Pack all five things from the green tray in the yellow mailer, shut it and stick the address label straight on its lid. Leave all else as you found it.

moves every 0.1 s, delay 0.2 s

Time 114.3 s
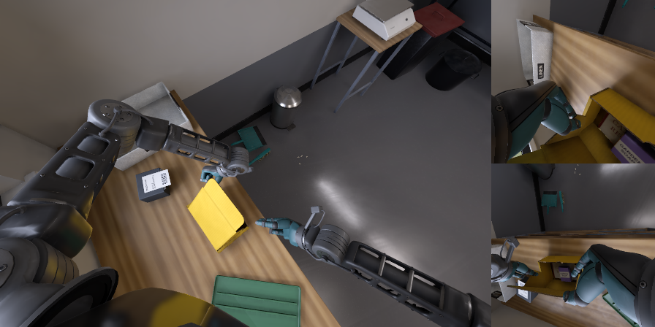C569 R512664261403522515524595520020t515522624i515571625m506544574r490541566e617593197 L460693293461562432561462430000t517462624i517449625m506455563r490457556e422597308 E526569

hold
Re498508492
Re497515485
Re496518483
R500500499e495517484
Re494516484
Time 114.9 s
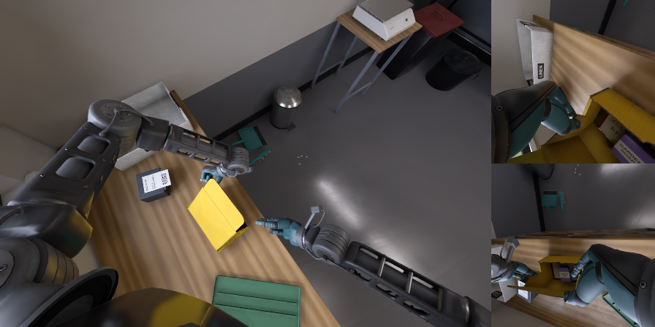C569 R512664261404522515525595520020t515522624i515571625m506544574r490541566e616598192 L460693293461562432561462430000t517462624i517449625m506455563r490457556e422597308 E526569

Re493516484
Re493516485
Re492517485
Re492516486
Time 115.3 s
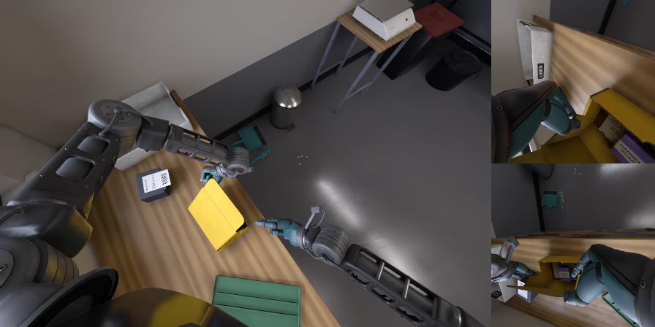C569 R512664261403522515524595520020t515522624i515571625m506544574r490541566e613605185 L460693293461562432561462430000t517462624i517449625m506455563r490457556e422597308 E526569

hold
hold
hold
hold
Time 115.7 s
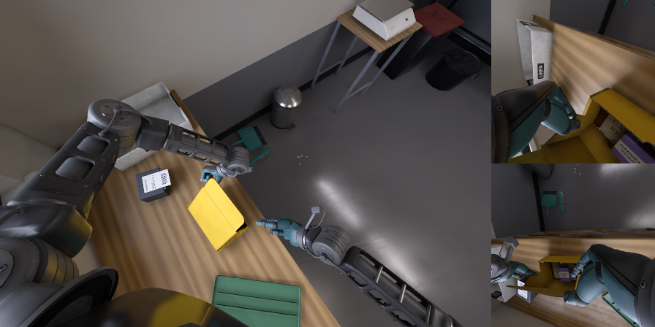C569 R513665263403522515524595520020t515522624i515571625m506544574r490541566e612610185 L461694296461562432561462430000t517462624i517449625m506455563r490457556e423598311 E526569

R497500500500500499500
R494500500 Lt501482493
R489500500500500499500
R486500500501499499500
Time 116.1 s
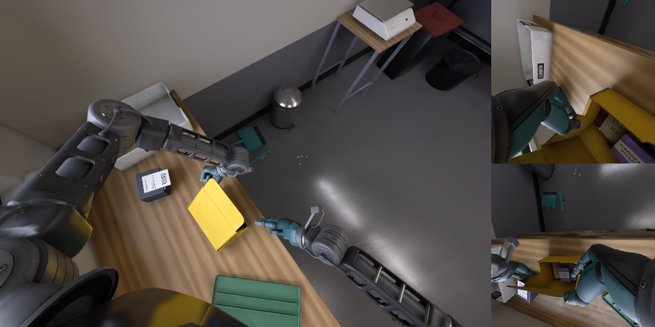C569 R512665264404523515525595520020t515522624i515571625m506544574r490541566e612611186 L461694296461562432561462430000t517462624i517449625m506455563r490457556e423598311 E526569

R482500500501499499500
R480500501500500498500
R481501501
R482502502
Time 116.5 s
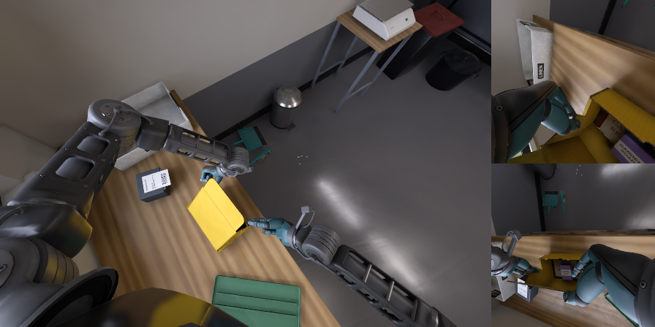C569 R505665264404524514527594521020t515522624i515571625m506544574r490541566e609615189 L461694296461562432561462430000t516462624i517448625m506455563r490457556e423598311 E526569

R485503502
R488503502
R493503501
R495502500
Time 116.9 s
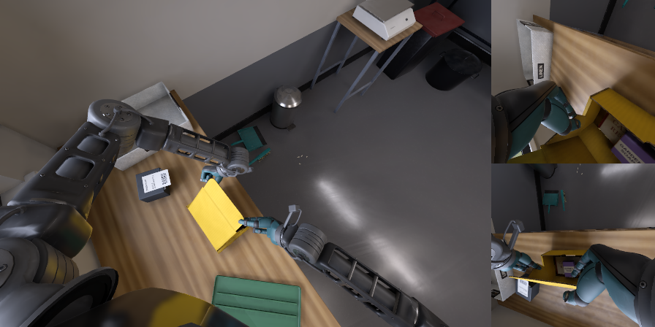C569 R498666265404525514527594521020t515522624i515571625m506544574r490541566e605619192 L461694296461562432561462430000t516462624i517448625m506455563r490457556e423598311 E526569

hold
hold
R500500500501499500500
Rt500505500i500496500
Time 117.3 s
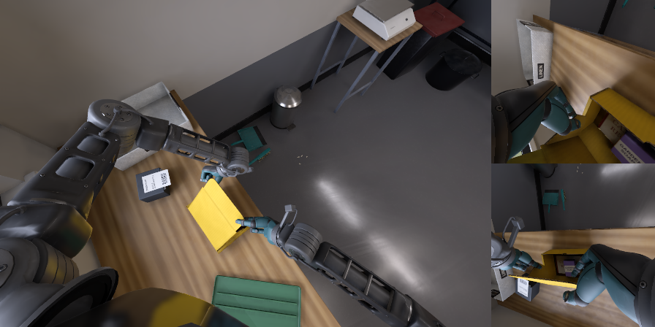C569 R497667265404525514528594521020t515522624i515571625m506544574r490541566e604620193 L461694296461562432561462430000t516462624i517448625m506455563r490457556e423598311 E526569

R500500500500500500500
Rt500505500
Rt500504500i500496500
Rt500504500
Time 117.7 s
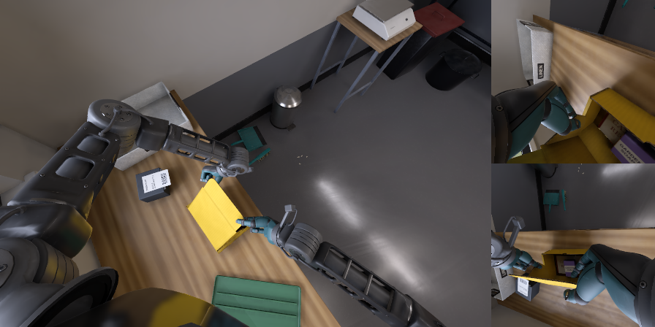C569 R497667265404525514527594522014t515527624i515568625m506543574r490541566e604620193 L461694296461562432561462430000t516462624i517448625m506455563r490457556e423598311 E526569

Rt500504500i500496500
Rt500504500i500496500
Rt500504500i500496500
Rt499504500i500496500
